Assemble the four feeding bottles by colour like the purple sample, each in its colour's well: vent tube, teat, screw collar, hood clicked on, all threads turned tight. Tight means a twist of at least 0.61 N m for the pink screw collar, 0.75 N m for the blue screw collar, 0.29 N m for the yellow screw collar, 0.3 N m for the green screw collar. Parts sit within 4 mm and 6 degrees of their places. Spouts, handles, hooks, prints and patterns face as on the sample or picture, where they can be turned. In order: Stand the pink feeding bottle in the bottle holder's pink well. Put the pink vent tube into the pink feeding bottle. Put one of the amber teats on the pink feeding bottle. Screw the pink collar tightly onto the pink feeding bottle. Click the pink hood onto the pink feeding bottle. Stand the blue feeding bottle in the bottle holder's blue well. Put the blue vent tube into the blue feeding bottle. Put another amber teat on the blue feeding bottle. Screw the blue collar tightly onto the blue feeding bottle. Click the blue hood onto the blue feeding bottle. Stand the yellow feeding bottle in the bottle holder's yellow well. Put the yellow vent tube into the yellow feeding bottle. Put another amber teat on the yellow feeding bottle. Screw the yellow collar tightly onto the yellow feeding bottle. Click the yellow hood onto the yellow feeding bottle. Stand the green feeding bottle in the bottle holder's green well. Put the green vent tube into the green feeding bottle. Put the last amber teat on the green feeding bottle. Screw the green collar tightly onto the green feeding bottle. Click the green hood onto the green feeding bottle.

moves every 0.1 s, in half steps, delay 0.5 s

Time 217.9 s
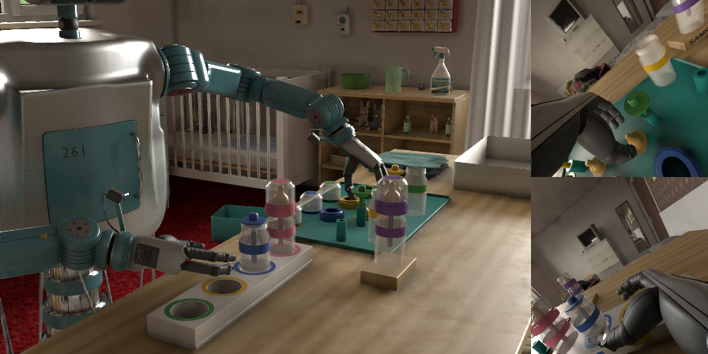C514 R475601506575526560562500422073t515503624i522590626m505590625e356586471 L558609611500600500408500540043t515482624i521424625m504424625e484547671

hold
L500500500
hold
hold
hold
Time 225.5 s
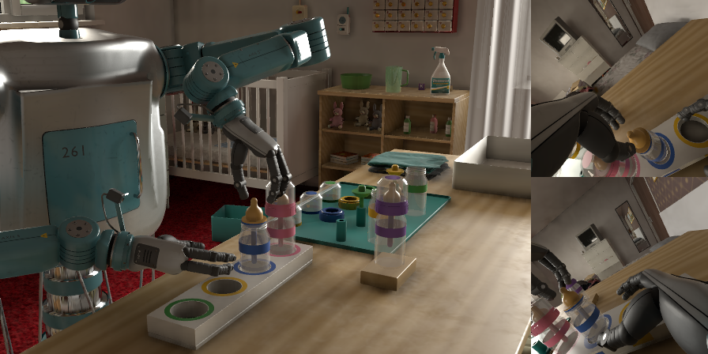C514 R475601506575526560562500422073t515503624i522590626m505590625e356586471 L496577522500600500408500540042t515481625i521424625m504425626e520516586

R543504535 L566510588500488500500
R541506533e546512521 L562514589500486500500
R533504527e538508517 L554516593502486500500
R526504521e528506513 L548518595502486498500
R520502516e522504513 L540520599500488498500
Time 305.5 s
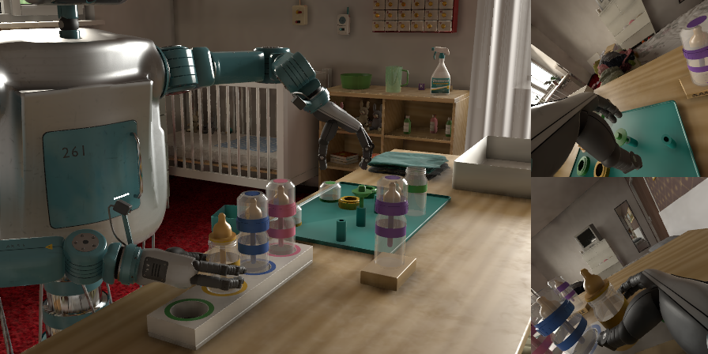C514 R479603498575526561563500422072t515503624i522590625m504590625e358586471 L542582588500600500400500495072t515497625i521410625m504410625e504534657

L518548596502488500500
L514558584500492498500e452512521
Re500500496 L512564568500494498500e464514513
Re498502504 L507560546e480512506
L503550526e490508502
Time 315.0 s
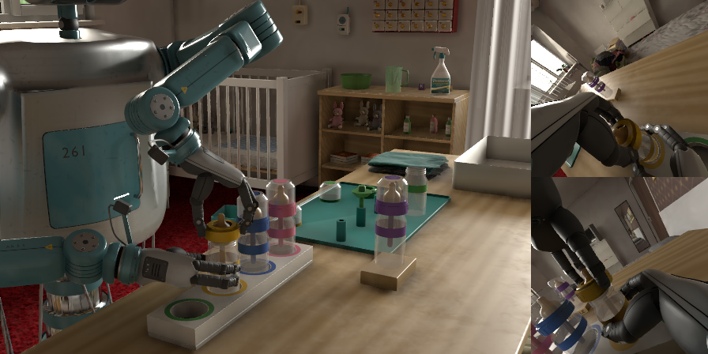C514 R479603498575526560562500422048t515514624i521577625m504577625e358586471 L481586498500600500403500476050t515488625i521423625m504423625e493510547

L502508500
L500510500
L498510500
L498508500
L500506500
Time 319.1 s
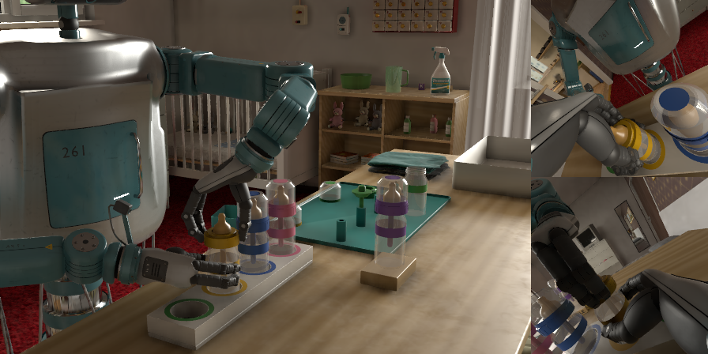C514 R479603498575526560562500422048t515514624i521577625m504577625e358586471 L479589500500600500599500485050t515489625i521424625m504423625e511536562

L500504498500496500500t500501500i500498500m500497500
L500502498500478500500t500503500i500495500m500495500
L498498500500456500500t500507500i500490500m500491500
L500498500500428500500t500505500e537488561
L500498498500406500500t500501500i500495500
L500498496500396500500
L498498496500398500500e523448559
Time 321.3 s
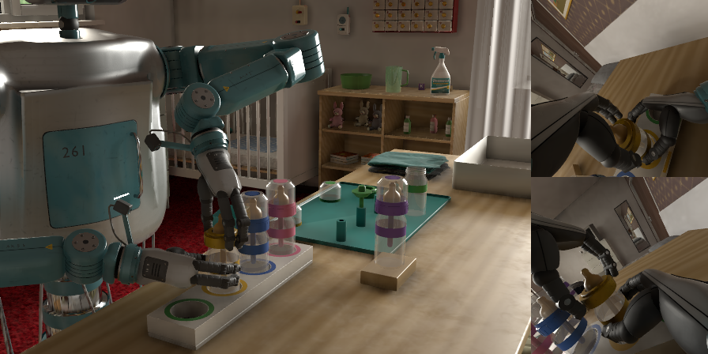C514 R479603498575526560562500422048t515514624i521577625m504577625e358586471 L479589498499600500440500580069t516495624i521412625m504412625e516523571

L500498502500438498500e459470467
Rt504541487 L500500502500466500500
hold
hold
hold
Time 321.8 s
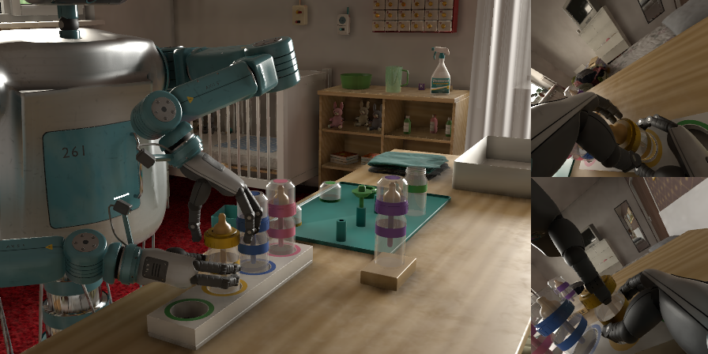C514 R479603498575526560562500422048t515514624i521577625m504577625e358586471 L480589498500600500400500498069t516495624i521412625m504412625e502525552

Lt500497500i500503500m500503500
Lt500495500i500505500m500505500
Li500505500m500505500
Lt499495500i500505500m500505500
Lt499496500i500505500m500505500
Lt500496500i500505500m500505500
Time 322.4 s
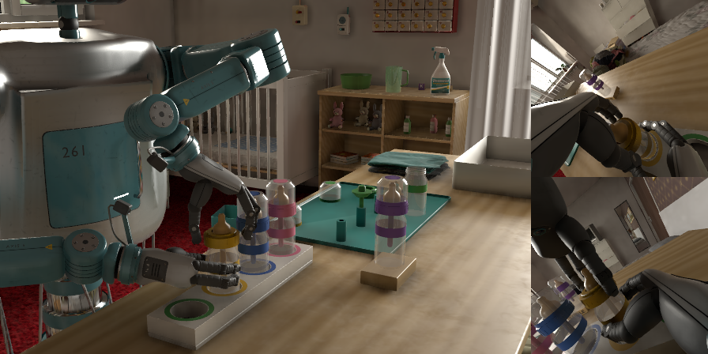C514 R479603498575526560562500422048t515514624i521577625m505577625e358586471 L480589498500600500403500476069t516495624i521412625m504412625e497522548

Lt500501500i500505500m500505500
Lt500496500i500503500m500501500
Lt501484498i499509499m500504499
L500500500t502472495i499515497m500507498
L500500500500502500500t502470494i499518497m500509498
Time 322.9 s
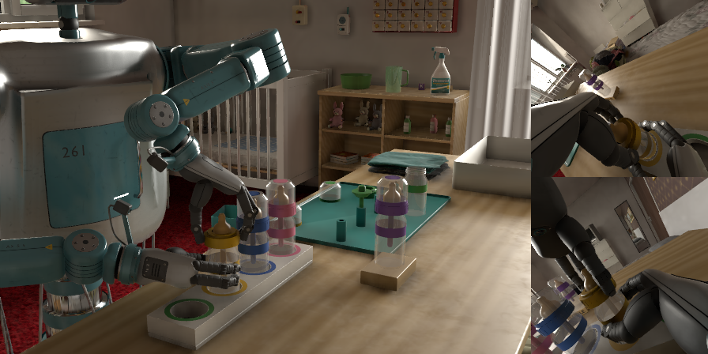C514 R479603498575526560562500422048t515514624i521577625m505577625e358586471 L480589498500600500403500477055t515489625i521419625m504419625e497522548

L500500500500520500500t502469493i500520496m500512497
L500500500500546500500e516478518
L500500500500574500500t501470494
L500500500500594500500i499520496
L500500500500604500500
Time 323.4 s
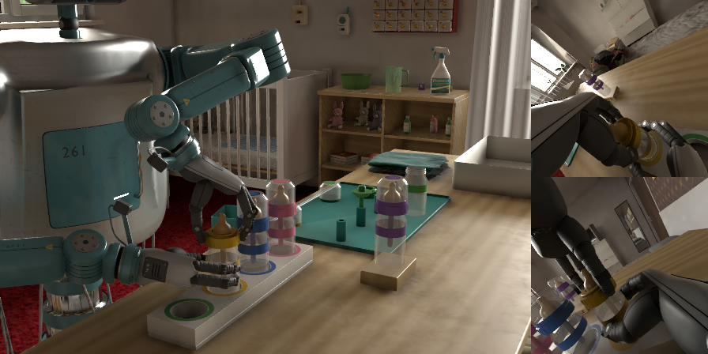C514 R479603498575526560563500422048t515514624i521577625m505577625e358586471 L480589498500600500403500477051t515487624i521421625m504421625e497522548

L500500500500608500500e554482573
L500500502500608500500
L500500502500608500500e548490583
L500500502500608500500
L500500502498606502500
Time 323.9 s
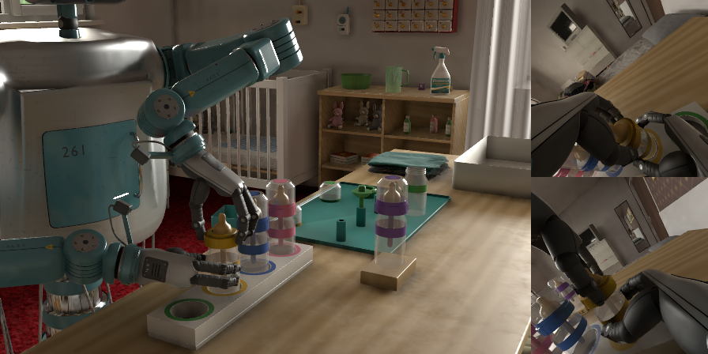C514 R479603498576526560562500422048t515514624i521577625m505577625e358586472 L480589498500600500406500535050t516487624i522422625m504421625e503517554

L502500500498588502500e513480542
L502500500500570502500
L500500500500560500500
L502500498500558500500
L502500498500556500500e514538508
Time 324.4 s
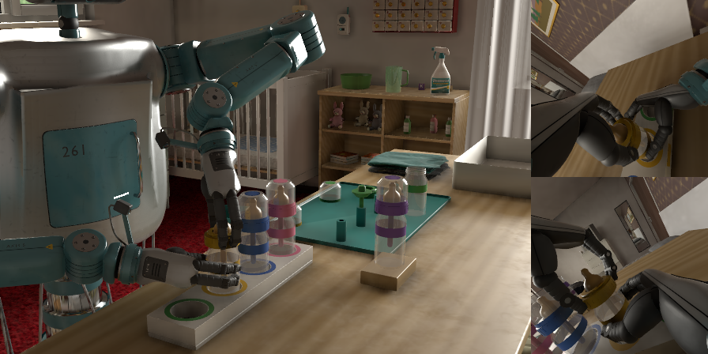C514 R479603498575526560562500422048t515514624i521577625m505577625e358586472 L479590499501600501477499597050t516487624i521422625m503421625e516514574

L502500498498556500500e524578515
L502500500500558502500t500470493e520592508
L502500500500570500500e506590490
L502500500500588500500
L502500500498602500500
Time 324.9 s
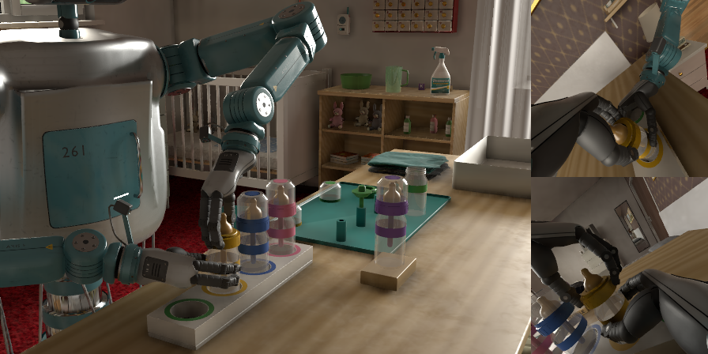C514 R479603498576526560562500422048t516514624i521577625m504577625e358586471 L479590499501600501538499593050t516487624i521422625m503421625e517511580

L502502500498606500500
L500500500500596500500e458514421
L500500500500576500500
L500500498500550498500
L500500500500522498500
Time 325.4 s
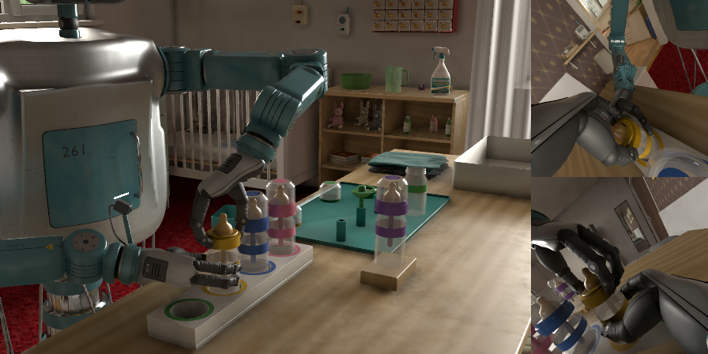C514 R479603498576526560562500422048t516514624i521577625m504577625e358586471 L480590499500600501586500550050t516487624i521422625m503421625e519531578

hold
hold
Rt501541487
Lt500484498i500510499m501506499
Lt500501500i500501500m500501500
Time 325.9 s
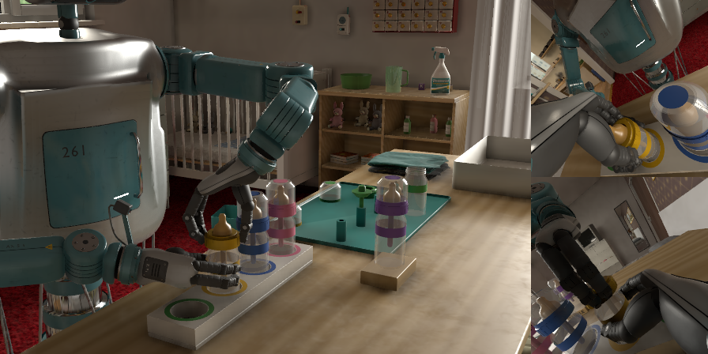C514 R479603498576526560562500422048t516514624i521577625m504577625e358586471 L480590499499600500599501485050t515487624i521422625m503421625e511537562

L502502498i500499500m500499500
Lt500501500i500498500m500498500
Lt500501500i500498500m500498500
Lt500502500i500498500m500498500
L500500500500490500500t500507500i499492500m500492500
L500498500500468500500i499491500
L500498500500440500500t500504500i499494500m500495500e533490551
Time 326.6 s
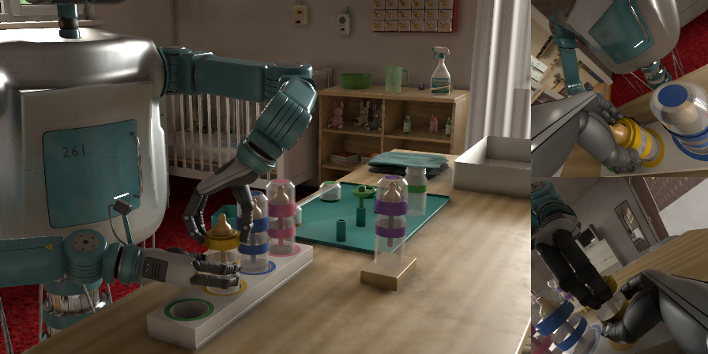C514 R479603498575526560562500422048t515514624i521577625m504577625e358586471 L480590499500600500599500485054t515489624i522420625m504420625e510537561

L500500500500414500500i500499500
L498500500500400500500
L498498500500396500500e532460573
L498498498498404500500i500501500e519436552
L500498498498418502500t500499500
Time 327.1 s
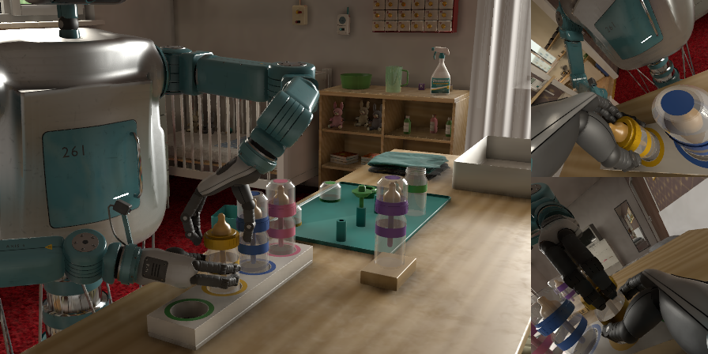C514 R479603498575526561563500422048t515514624i521577625m504577625e358586471 L480590499500600500600500501069t515495624i521411626m504412626e512537563

L500500500500428502500
L498500500500432502500e498462508
L498500500500430500500e498488500
L500500498500426500500
L500500496500420500500
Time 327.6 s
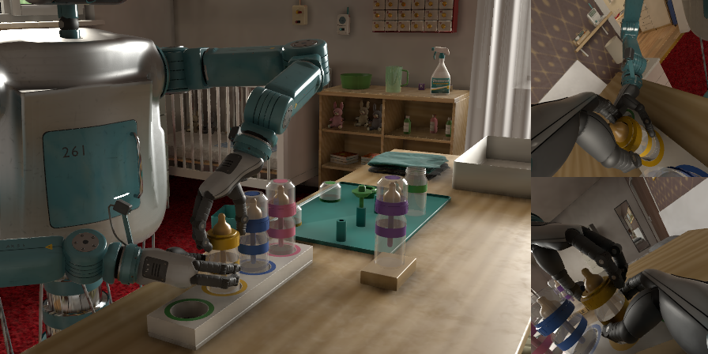C514 R479603498575526560562500422048t515514624i521577625m504577625e358586471 L480590499501600500564499577069t515495624i521411626m504411626e520528580

L500498496498408500500
L502498496498396500500e475504439
L502500496498392500500
L502498496500392500500
L502500498500392500500e450512417
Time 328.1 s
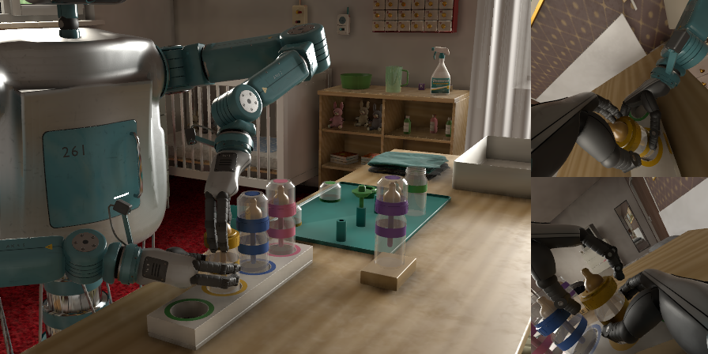C514 R479603498575526560562500422048t515514624i521577625m504577625e358586471 L480590499500600501504499600068t515495624i521411626m504411626e520520582

L502502500500392500500
L502500500502392498500e444516429
L500500502502400500500e441492439
L500500502502420500500e451480455
L500500500500446500500e467486471
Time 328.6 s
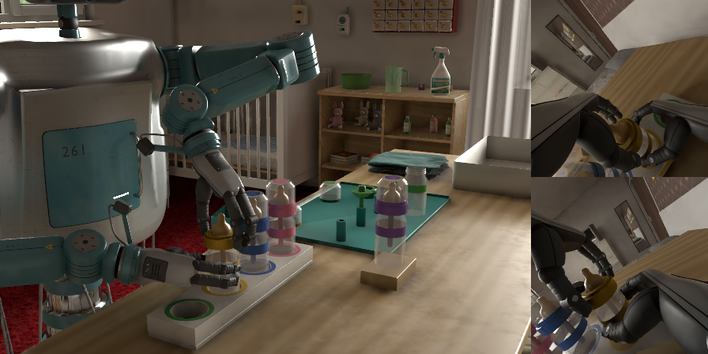C514 R479603498575526560562500422048t515514624i521577625m504577625e358586471 L480590498499600500422499563068t515495624i521411626m504411626e513523566

L500502500500474500500
hold
L500500500
hold
Lt500495500i500504500m500504500
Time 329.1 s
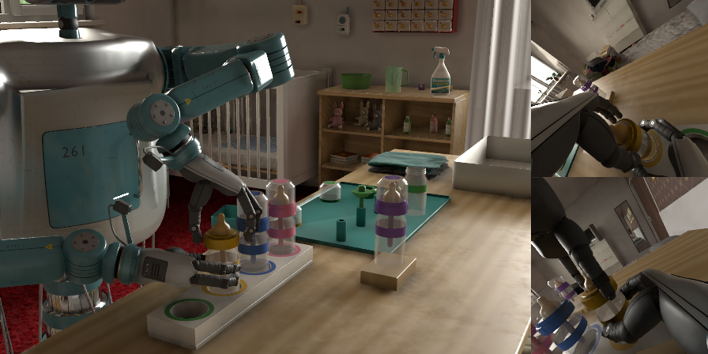C514 R479603498575526560562500422048t515514624i521577625m504577625e358586471 L480590498500600500401500483068t515495624i521411626m504411626e499523549

Lm500505500
Lt500495500i500504500m500505500
Lt500495500i500504500m500505500
Lt499500500i500504500m500505500
Lt500501500i500504500m500505500
Li500505500m500505500
